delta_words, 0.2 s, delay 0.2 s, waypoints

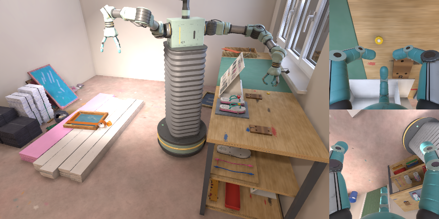R -381 317 1397, 0 100 0, 98 0 21, 142, tips 0 -82 147, 71 41 147, -71 41 147. L 826 622 1377, 0 100 -1, 22 -1 -98, 37, tips 0 27 133, 23 -13 133, -23 -13 132. Base. Camera 709, -1 52 86, 100 3 0

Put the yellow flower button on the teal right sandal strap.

R down 1 near 1 L right 7 down 32 away 11 tipaway 0 open 1t500500500i500500500m500501500 B500500500
